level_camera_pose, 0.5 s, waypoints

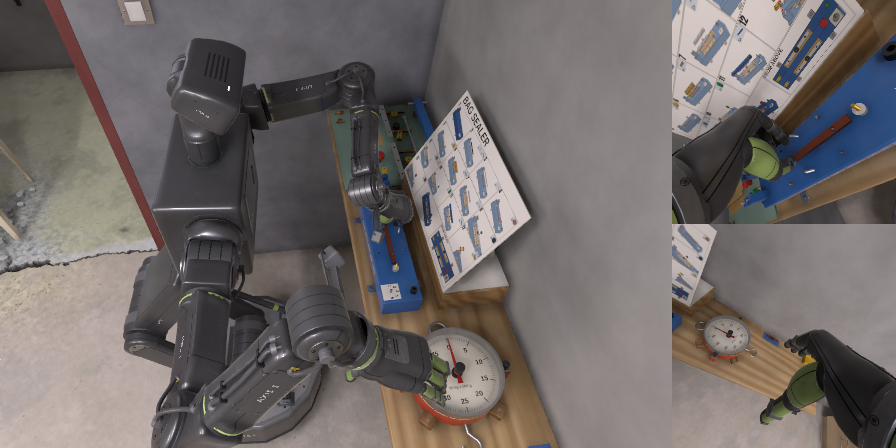R 97 667 257, 0 100 0, 100 0 5, 96, tips 15 -12 123, 21 106 124, 4 106 125, -13 107 122, -28 104 102. L 168 991 784, -12 94 31, -98 -7 -16, 8, tips 15 -30 124, 16 -63 126, 6 -43 74, -10 -40 65, -22 -39 59. Base. Camera 1095, 2 79 62, 100 -3 0
R524667314500600500600500505096t500500500i500500500m500500500r500500500l500500500 L542748446488594531402493484008t500500500i500500500m500500500r500500500l500500500 B500500500

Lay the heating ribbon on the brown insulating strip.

L545738490492598519402495481008i500499501m500501499
